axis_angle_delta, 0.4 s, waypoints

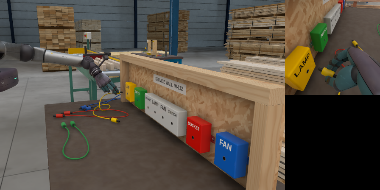R 613 302 95, 57 16 -80, 28 -96 1, 14, tips 15 30 124, 24 59 126, 7 59 126, -10 43 56, -22 42 51. Base. Camera 701 -1123 412, 4 97 -23, 100 -5 0

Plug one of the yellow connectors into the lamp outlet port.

position: 1.9 1.7 -1.5; rotation: 0.40 -0.13 0.91 1.5; gripper: 0.0; thumb: 0.3 1.8 -0.6; index: -0.2 -0.9 -0.3; middle: -0.1 -1.0 -0.5; ring: 0.0 0.0 0.0; little: 0.0 0.0 0.0
base: 0.0 0.0 0.0
